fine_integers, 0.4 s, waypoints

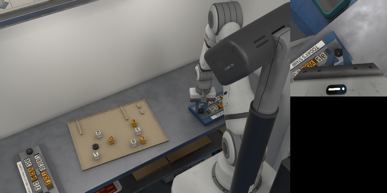R 472 -176 45, 0 -1 -100, 51 86 -1, 25. Base. Camera -361 558 1159, 64 -34 -68, -50 -86 -4
47162,-17563,4540,8304,30294,-97,2494,0,0,0

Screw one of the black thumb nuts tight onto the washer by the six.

47200,-17528,4510,20620,23554,-18,0,20,0,0
